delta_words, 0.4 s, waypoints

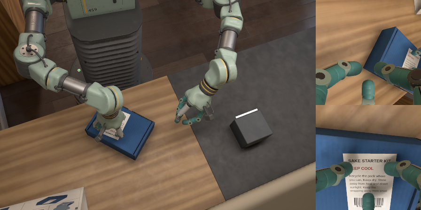R -101 1089 369, -2 100 -3, -62 2 78, 48, tips 0 -32 147, 28 16 147, -28 16 146. L 146 1004 379, -46 81 -37, -62 -59 -51, 20, tips 0 18 147, 16 -9 147, -16 -9 147. Base. Camera 2024, 6 92 39, 100 -6 0

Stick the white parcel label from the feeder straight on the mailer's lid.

R down 1 near 1 tipaway 0 open 1t500500500i501501499m500500500 L left 2 down 1 open 1t500500500i500500500m500499501 B500500500
